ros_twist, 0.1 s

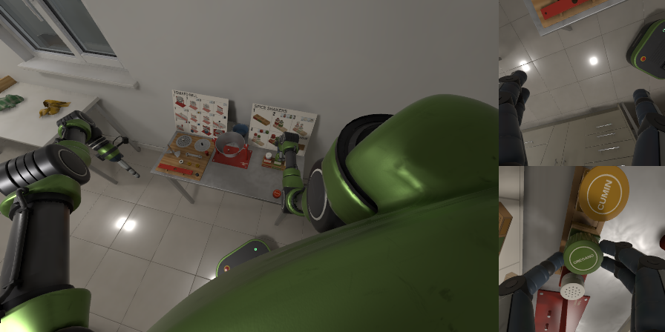R 504 -513 916, -5 4 -100, -91 42 6, 41, tips 0 -29 145, 12 29 147, -12 29 147. L 717 244 1141, 4 1 -100, -94 -34 -4, 126, tips 0 75 145, 12 -74 147, -12 -74 147. Base. Camera 93 -35 1802, 43 -26 -86, -52 -86 0

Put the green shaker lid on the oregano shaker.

right_twist: {linear: {x: -0.007, y: 0.004, z: 0.011}, angular: {x: -0.03, y: -0.02, z: 0.39}}
right_gripper: {position: 0.028}
right_thumb: {thumb_x: 0.000, thumb_y: -0.051, thumb_z: 0.010}
right_index: {index_x: 0.000, index_y: 0.045, index_z: 0.010}
right_middle: {middle_x: 0.000, middle_y: 0.050, middle_z: 0.010}
left_twist: {linear: {x: 0.000, y: 0.000, z: 0.000}, angular: {x: 0.00, y: 0.00, z: 0.00}}
left_gripper: {position: 0.126}
left_thumb: {thumb_x: 0.000, thumb_y: 0.000, thumb_z: 0.000}
left_index: {index_x: 0.000, index_y: 0.000, index_z: 0.000}
left_middle: {middle_x: 0.000, middle_y: 0.000, middle_z: 0.000}
cmd_vel: {linear: {x: 0.000, y: 0.000}, angular: {z: 0.00}}
